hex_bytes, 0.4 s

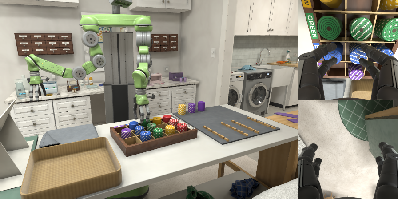R -792 356 1371, 0 100 0, 13 0 -99, 126, tips 18 -74 147, 18 74 147, -18 74 147, -18 -74 147. L -50 419 1078, -1 100 -1, 45 -1 -89, 50, tips 19 33 146, 18 -33 146, -18 -34 147, -18 34 147. Base. Camera 535, 0 27 96, 100 1 0

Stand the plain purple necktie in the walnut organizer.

7FC803802800800800000800800800800800800800800800800800800CA869C80480080080098B800800800800800800800800800800800800800800800
